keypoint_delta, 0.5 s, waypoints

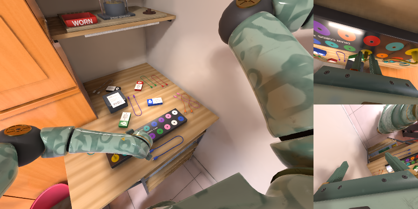R 432 211 164, 0 100 0, -94 0 -34, 110. L -133 545 289, -36 76 54, -83 1 -56, 22. Base. Head -20 47. Camera 591, 0 73 68, 100 0 0

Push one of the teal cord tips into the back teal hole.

R500500500 L507477497496508479500508489
